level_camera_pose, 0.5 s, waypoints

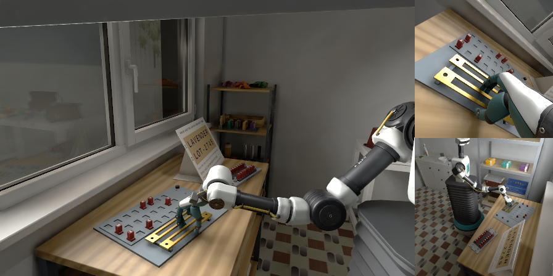R -52 516 788, 0 100 0, -82 0 58, 43, tips 15 18 124, 24 76 126, 6 76 126, -10 40 66, -21 39 59. Base. Camera 544, 0 25 97, 100 -2 0
R487629447500600500418500558043t500500500i500500500m500500500r500500500l500500500 B500500500

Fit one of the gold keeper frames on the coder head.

R488629446501600499418501557033t500508500i499498500m500497499 B501500500
